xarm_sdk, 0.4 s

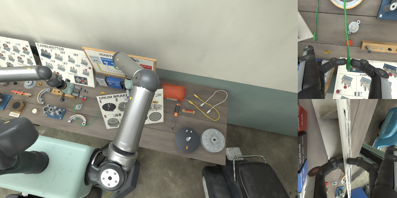R 504 -172 243, -40 -9 -91, -86 -31 41, 0, tips 0 -12 129, 23 99 132, 0 5 130, -23 101 130. L 484 244 159, 14 -6 -99, 2 100 -6, 7, tips 0 16 128, 23 -89 140, 0 -9 131, -23 -77 145. Base. Camera 115 -355 1208, 37 7 -93, 19 -98 0
right.set_servo_cartesian([504.4, -171.7, 243.5, 156.1, 2.6, -71.7])
right.set_gripper_position(0)
right.move_thumb(0.0, -12.4, 129.0)
right.move_index(23.0, 99.2, 132.2)
right.move_middle(0.0, 5.3, 129.8)
right.move_ring(-23.0, 101.5, 130.0)
left.set_servo_cartesian([483.8, 244.3, 159.5, -176.8, 8.2, 179.1])
left.set_gripper_position(51)
left.move_thumb(0.0, 15.9, 128.1)
left.move_index(23.0, -88.6, 140.3)
left.move_middle(0.0, -9.3, 130.6)
left.move_ring(-23.0, -77.4, 145.1)
base.move(0.0, 0.0, 0.0)

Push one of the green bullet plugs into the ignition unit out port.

right.set_servo_cartesian([503.3, -171.5, 242.4, 156.1, 2.6, -71.7])
right.move_thumb(0.0, -1.4, 121.0)
right.move_index(23.0, 90.7, 138.4)
right.move_middle(0.0, -12.1, 117.9)
right.move_ring(-23.0, 91.5, 138.3)
left.set_servo_cartesian([483.9, 244.3, 159.6, -176.8, 8.2, 179.1])
left.set_gripper_position(0)
left.move_thumb(0.0, 11.7, 125.9)
left.move_index(23.0, -88.1, 140.6)
left.move_middle(0.0, -2.7, 126.9)
left.move_ring(-23.0, -77.0, 145.2)
base.move(0.0, 0.1, 0.0)
